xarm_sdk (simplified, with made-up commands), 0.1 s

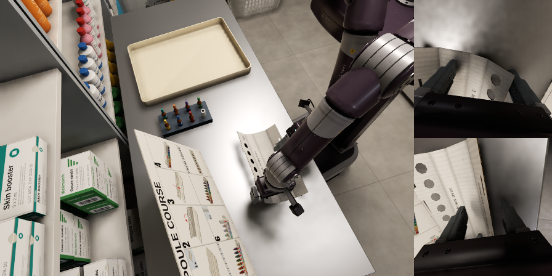R 430 136 38, 44 -10 -89, -86 21 -46, 61. L 556 225 14, 2 0 -100, 97 -23 2, 94. Base. Camera 772 362 794, -16 -46 -87, -87 48 -9
right.set_servo_cartesian([430.2, 135.6, 37.7, -152.9, 0.4, -103.6])
right.set_gripper_position(552)
left.set_servo_cartesian([555.8, 225.4, 14.4, 178.6, -0.1, 76.8])
left.set_gripper_position(850)
base.move(0.0, 0.0, 0.0)

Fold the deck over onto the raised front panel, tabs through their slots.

right.set_servo_cartesian([431.0, 136.0, 38.8, -151.1, 0.6, -103.6])
left.set_servo_cartesian([557.1, 225.6, 9.5, 177.6, -0.1, 76.8])
